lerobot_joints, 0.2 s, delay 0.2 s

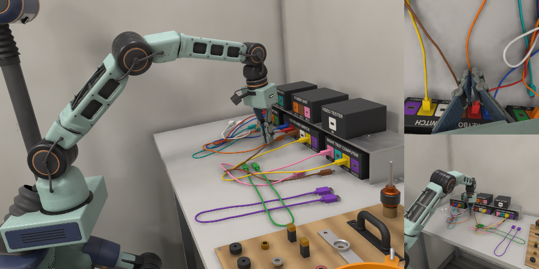R joints 3 43 27 67 -17 67 -13, 651 154 24, 11 8 -99, -59 81 0, 3. Torso joints 145. Base. Camera 464 -976 444, -2 95 -32, 99 -3 -14
{"j1.pos": 2.7, "j2.pos": 42.9, "j3.pos": 27.5, "j4.pos": 66.6, "j5.pos": -17.0, "j6.pos": 67.0, "j7.pos": -13.4, "grip.pos": 2, "t1.pos": 144.7, "forward.pos": 0.0, "left.pos": 0.0, "turn_left.pos": 0.0}

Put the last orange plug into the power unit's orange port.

{"j1.pos": 2.7, "j2.pos": 42.9, "j3.pos": 27.5, "j4.pos": 66.4, "j5.pos": -16.9, "j6.pos": 67.3, "j7.pos": -13.4, "grip.pos": 0, "t1.pos": 144.7, "forward.pos": 0.2, "left.pos": 0.0, "turn_left.pos": 0.0}
